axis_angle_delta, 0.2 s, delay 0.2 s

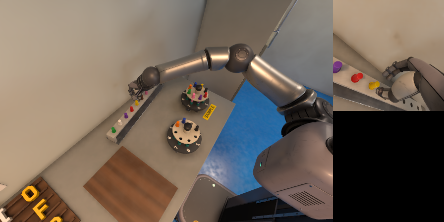R 663 -17 100, -1 1 -100, 98 -18 -1, 25, tips 12 21 104, 20 58 105, 6 58 105, -8 34 55. Base. Camera 304 323 630, 30 -54 -79, -82 -57 8

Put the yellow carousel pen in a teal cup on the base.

position: -0.1 0.0 -2.6; gripper: 2.6; thumb: 0.0 -0.1 0.0; index: 0.0 0.0 0.0; middle: 0.0 0.0 0.0; ring: 0.0 0.0 0.0
base: 0.0 0.0 0.0
